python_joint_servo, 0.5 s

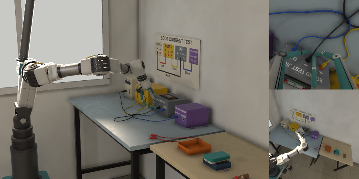R joints 117 42 -114 96 83 -62 -36, 778 -227 48, 38 2 -93, -5 100 0, 14, tips 0 -27 199, 6 3 199, -6 3 200. Torso joints 218. Base. Camera -212 -2322 695, 37 90 -22, 92 -38 0
arm.servo_j([2.037, 0.739, -1.993, 1.683, 1.444, -1.081, -0.633])
arm.gripper.move(0.014)
arm.move_thumb(0.000, -0.027, 0.199)
arm.move_index(0.006, 0.003, 0.199)
arm.move_middle(-0.006, 0.003, 0.200)
torso.move(0.218)
base.move(0.000, 0.000, 0.000)

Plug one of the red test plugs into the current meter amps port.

arm.servo_j([2.116, 0.791, -1.984, 1.782, 1.438, -1.220, -0.370])
arm.gripper.move(0.013)
arm.move_index(0.006, 0.003, 0.200)
